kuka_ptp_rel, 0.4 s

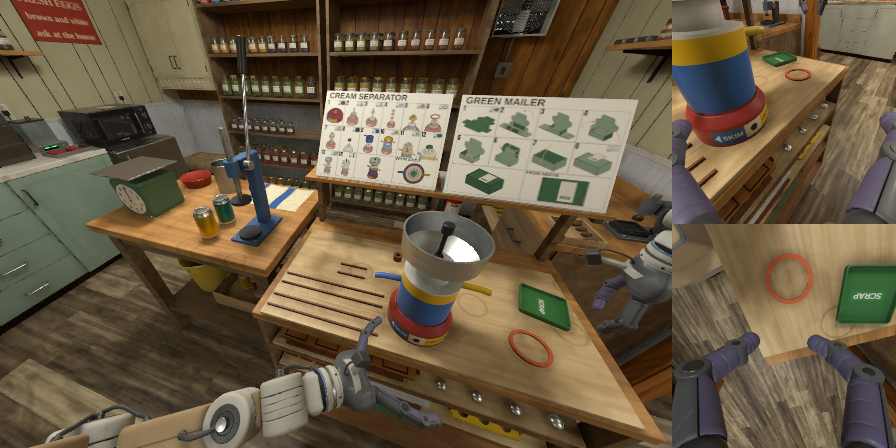R joints 118 39 -138 63 -72 32 137, 457 -471 207, 0 1 -100, 90 -44 0, 45, tips 0 -31 146, 0 30 146. L joints 15 22 -66 115 2 -26 111, 326 -83 150, 50 -83 -23, -86 -51 0, 126, tips 0 93 133, 0 -92 134. Torso joints 537. Base. Head 10 35. Camera 105 13 623, 80 15 -58, 18 -98 0

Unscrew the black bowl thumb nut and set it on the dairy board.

R: PTP_REL {A1 0.39, A2 0.49, A3 0.20, A4 0.84, A5 -0.11, A6 -0.45, A7 0.26}
R: GRIP(45.6)
L: PTP_REL {A1 -0.28, A2 0.03, A3 -0.12, A4 0.35, A5 0.29, A6 -0.16, A7 -0.44}
SET_base({forward 57.0, left -16.6, turn_left 9.00})
